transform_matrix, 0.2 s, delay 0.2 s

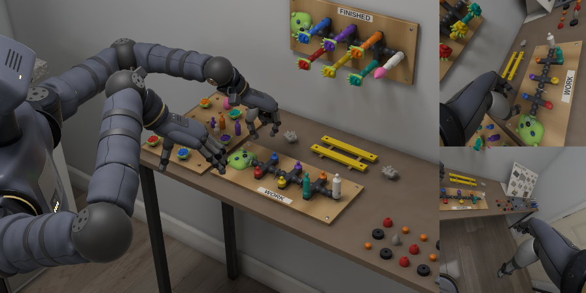R 433 -88 325, 0 0 -100, 100 0 0, 96, tips 15 -12 123, 21 106 124, 4 106 125, -13 107 122, -28 104 102. L 613 301 112, 0 -1 -100, -99 -12 0, 15, tips 15 -26 124, 15 -69 126, 6 -43 74, -10 -41 66, -21 -39 60. Base. Camera 485 -1261 1205, 1 81 -58, 100 -5 -7
right matrix: 0.000 1.000 -0.001 0.433 1.000 0.000 0.001 -0.088 0.001 -0.001 -1.000 0.325; gripper: 0.096; thumb: 0.015 -0.012 0.123; index: 0.021 0.106 0.124; middle: 0.004 0.106 0.125; ring: -0.013 0.107 0.122; little: -0.028 0.104 0.102
left matrix: 0.118 -0.993 0.001 0.613 -0.993 -0.118 -0.006 0.301 0.006 -0.001 -1.000 0.112; gripper: 0.015; thumb: 0.015 -0.026 0.124; index: 0.015 -0.069 0.126; middle: 0.006 -0.043 0.074; ring: -0.010 -0.041 0.066; little: -0.021 -0.039 0.060
base: 0.000 0.000 0.000

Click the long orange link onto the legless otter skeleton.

right matrix: 0.000 1.000 0.000 0.433 1.000 0.000 0.000 -0.088 0.000 0.000 -1.000 0.324
left matrix: 0.182 -0.983 -0.002 0.564 -0.983 -0.182 -0.004 0.389 0.004 0.003 -1.000 0.112; middle: 0.006 -0.044 0.074; ring: -0.010 -0.041 0.065; little: -0.021 -0.039 0.059
